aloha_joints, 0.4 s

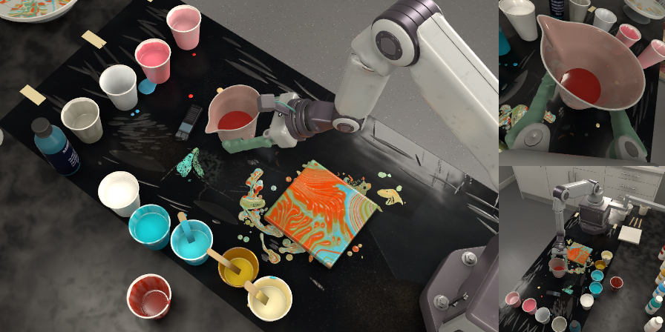R joints 11 66 110 146 54 3, 537 -1 90, 78 32 -54, 37 -93 -1, 75. Camera 219 381 954, 26 -34 -90, -80 -61 0
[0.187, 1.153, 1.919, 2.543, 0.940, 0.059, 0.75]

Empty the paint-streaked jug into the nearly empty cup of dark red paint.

[0.137, 1.057, 1.783, 2.042, 0.839, 0.330, 0.73]
